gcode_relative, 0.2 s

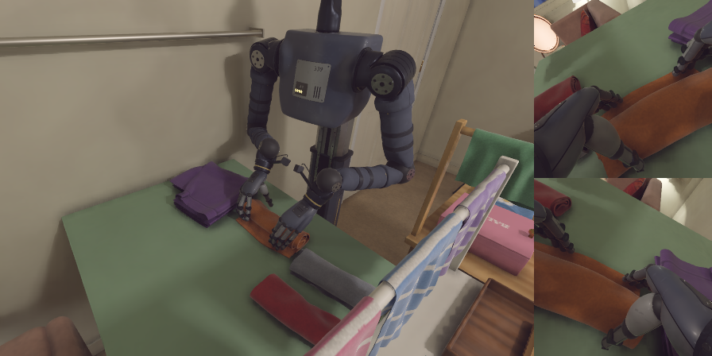R 332 -25 830, -1 25 -97, 99 -16 -5, 96, tips 15 -10 124, 21 102 126, 4 104 126, -13 104 122, -28 103 103. L 355 113 830, -8 -23 -97, -99 16 4, 96, tips 15 10 124, 21 -103 125, 4 -103 126, -13 -105 122, -28 -102 103. Base. Camera 909 486 1441, -66 -54 -53, -65 76 3

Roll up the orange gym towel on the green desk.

T1 G91 G1 X0.9 Y0.6 Z-3.6
T2 G91 G1 X0.5 Y0.3 Z-3.5 A0.3 B0.6 C0.0 S95.7
